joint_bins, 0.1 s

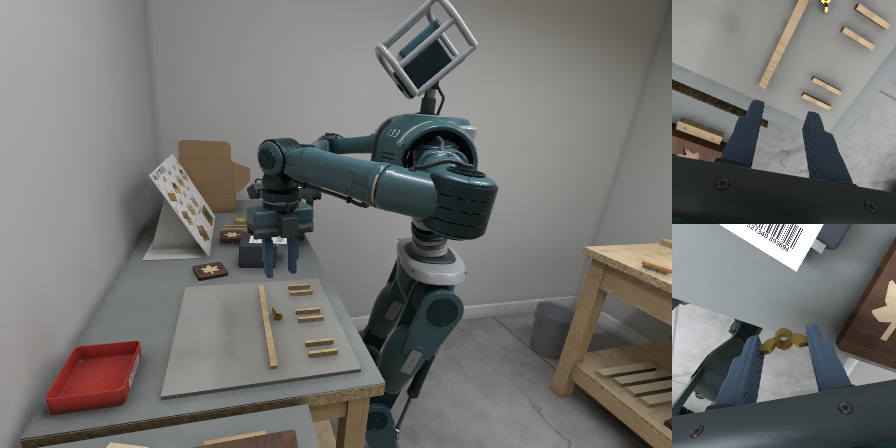R joints 77 42 -86 124 -101 91 32, 355 -129 131, 1 0 -100, 76 -65 1, 38. L joints 80 84 -76 118 -88 95 -26, 355 384 196, -3 0 -100, -87 -50 2, 36. Torso joints 473. Base. Camera 274 998 498, -3 -95 -32, -100 0 7

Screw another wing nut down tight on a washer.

128 147 130 132 130 127 110 67 128 128 128 128 128 128 128 83 128 128 128 128
